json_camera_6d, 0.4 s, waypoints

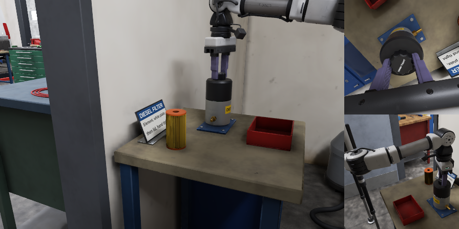R 157 -132 909, 1 95 30, -70 22 -68, 40. Base. Camera 324, -1 -96 -30
{"arm": {"position": [0.157, -0.132, 0.909], "rotation": [0.714, 0.201, -0.670, -0.700, 0.219, -0.680], "gripper": 0.040}, "base": [0.000, 0.000, 0.000]}

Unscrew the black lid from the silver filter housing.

{"arm": {"position": [0.157, -0.132, 0.910], "rotation": [0.714, 0.199, -0.671, -0.700, 0.211, -0.682], "gripper": 0.055}, "base": [0.000, 0.000, 0.000]}
